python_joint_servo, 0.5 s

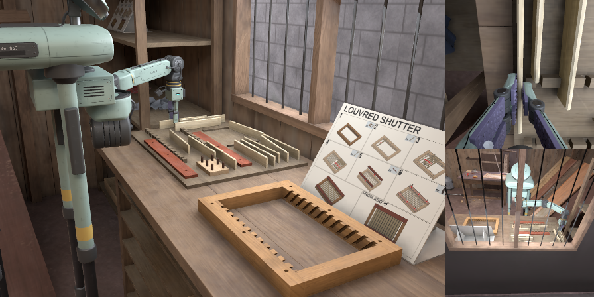R joints -84 98 85 63 -95 -98 20, 622 506 50, 0 0 -100, 0 -100 0, 6. Torso joints 617. Base. Camera -39 -1247 541, 43 84 -32, 89 -46 1
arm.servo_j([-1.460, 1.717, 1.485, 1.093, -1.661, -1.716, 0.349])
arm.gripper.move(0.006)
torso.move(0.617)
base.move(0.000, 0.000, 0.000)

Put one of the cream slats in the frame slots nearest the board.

arm.servo_j([-1.465, 1.800, 1.438, 1.118, -1.709, -1.786, 0.313])
arm.gripper.move(0.000)
